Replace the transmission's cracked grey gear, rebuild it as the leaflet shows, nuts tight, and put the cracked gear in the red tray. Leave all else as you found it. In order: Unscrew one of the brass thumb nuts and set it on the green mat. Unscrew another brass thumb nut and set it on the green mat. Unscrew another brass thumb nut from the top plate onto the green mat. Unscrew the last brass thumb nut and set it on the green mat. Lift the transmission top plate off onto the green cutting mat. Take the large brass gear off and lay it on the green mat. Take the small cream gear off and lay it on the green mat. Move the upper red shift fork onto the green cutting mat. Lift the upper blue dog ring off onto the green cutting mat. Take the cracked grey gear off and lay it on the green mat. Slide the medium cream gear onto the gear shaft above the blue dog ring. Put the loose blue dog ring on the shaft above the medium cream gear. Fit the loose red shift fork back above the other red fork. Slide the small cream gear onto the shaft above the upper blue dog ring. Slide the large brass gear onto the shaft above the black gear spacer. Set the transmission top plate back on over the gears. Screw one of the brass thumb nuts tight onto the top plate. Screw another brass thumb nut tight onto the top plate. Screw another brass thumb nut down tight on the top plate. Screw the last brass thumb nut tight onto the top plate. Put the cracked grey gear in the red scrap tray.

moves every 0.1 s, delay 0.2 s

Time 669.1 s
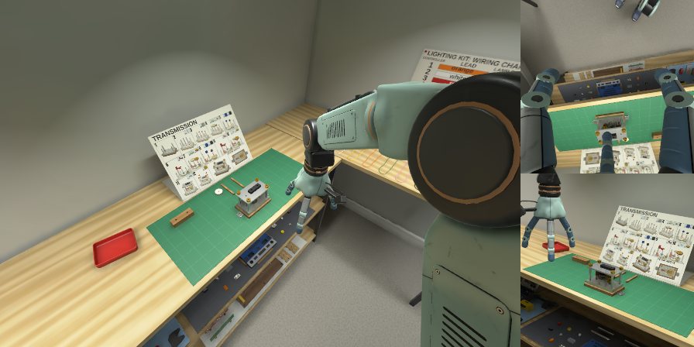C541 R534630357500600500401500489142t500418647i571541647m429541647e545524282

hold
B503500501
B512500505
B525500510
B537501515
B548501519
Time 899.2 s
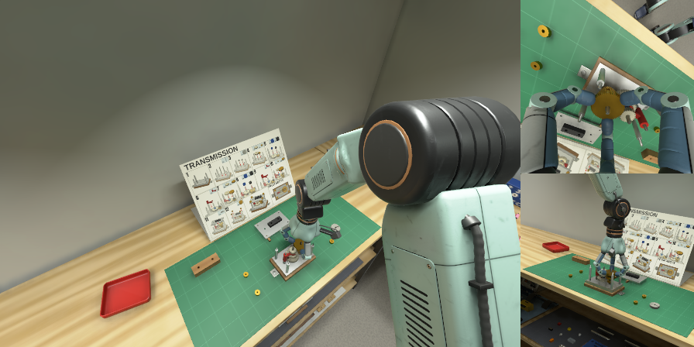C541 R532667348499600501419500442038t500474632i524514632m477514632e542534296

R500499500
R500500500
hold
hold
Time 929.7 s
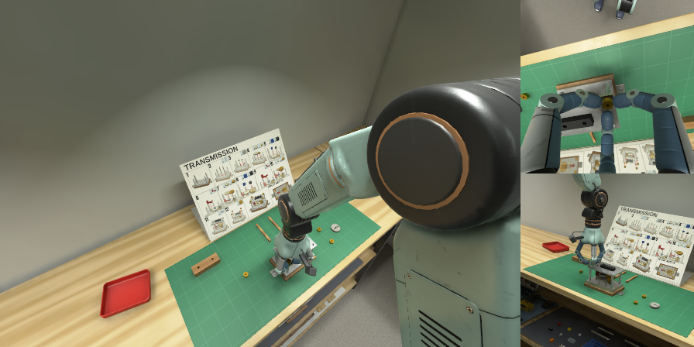C541 R520660331499600501400499501019t500483632i515509632m485509633e538526284

R500500500500441500500
R500500500501439500500
R500500500501441500500t500505500i496498500m504497500
R500500500500441499500
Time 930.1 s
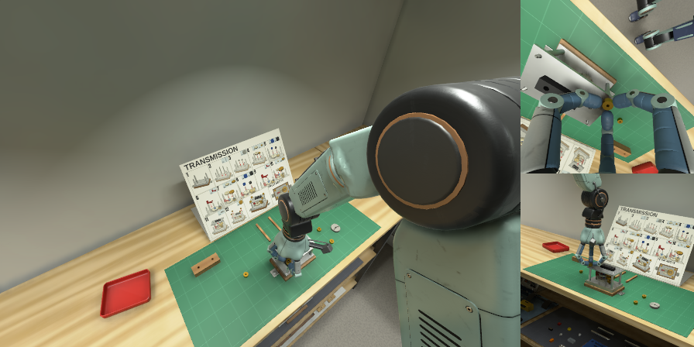C541 R520660331499600500437500423019t500483632i515509632m485509633e538526284

R499500500500445498500i496498500m505497500
R498501499501466498500t500504500m501500499
R499501499501488499500t500501499i498498498m503499498
Rt500503497i494496495m506498495
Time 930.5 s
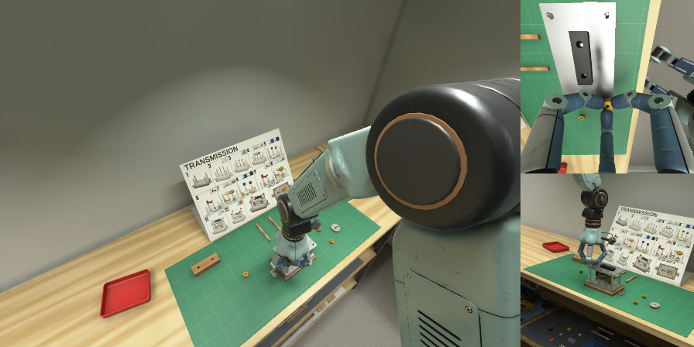C541 R520660331500600501508500400012t500487632i512507633m487507633e537526284

Rt500502498i495496496m505498497
R500500500499504501500i496497497m504499498
R501500500499524502500
R501500501500547502500
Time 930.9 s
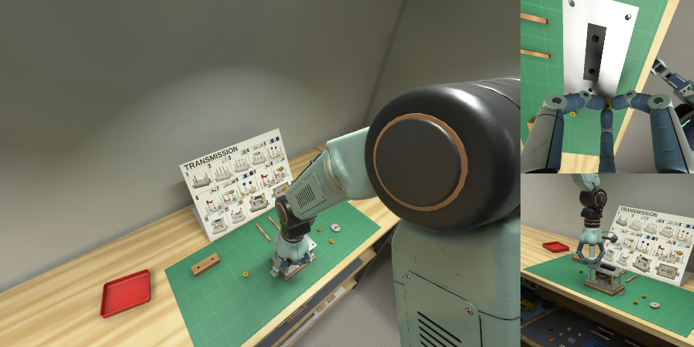C541 R520661331501600502528501404010t500487632i512507632m488506632e537526284

R501500500500557501500
R500500500500560500500
R500501500500561500500
R500501500500559500500m503498498
